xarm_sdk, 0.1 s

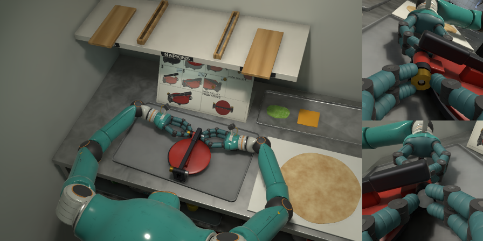R 557 6 44, -2 99 -15, 97 -2 -23, 6, tips 0 -12 145, 12 11 146, -12 12 146. L 558 86 44, -9 -97 -22, -93 1 36, 13, tips 0 16 145, 12 -13 146, -12 -14 146. Base. Camera -347 -330 1374, 56 27 -78, 35 -93 -7
right.set_servo_cartesian([556.8, 5.9, 43.9, -122.0, -74.0, 32.0])
right.set_gripper_position(43)
right.move_thumb(0.0, -11.9, 144.8)
right.move_index(11.5, 11.1, 145.8)
right.move_middle(-11.5, 12.0, 146.3)
left.set_servo_cartesian([558.2, 85.9, 44.4, 121.2, -64.9, -34.1])
left.set_gripper_position(85)
left.move_thumb(0.0, 15.9, 144.6)
left.move_index(11.5, -13.4, 145.8)
left.move_middle(-11.5, -14.1, 146.1)
base.move(0.0, 0.0, 0.0)

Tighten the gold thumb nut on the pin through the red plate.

right.set_servo_cartesian([556.3, 6.2, 43.8, -122.0, -73.9, 32.1])
right.set_gripper_position(0)
right.move_thumb(0.0, 3.9, 137.4)
right.move_index(11.5, 0.3, 141.3)
right.move_middle(-11.5, -3.2, 139.2)
left.set_servo_cartesian([558.3, 86.9, 44.3, 135.7, -71.1, -47.5])
left.set_gripper_position(0)
left.move_thumb(0.0, -5.8, 134.8)
left.move_index(11.5, 1.9, 139.6)
left.move_middle(-11.5, 2.9, 139.1)
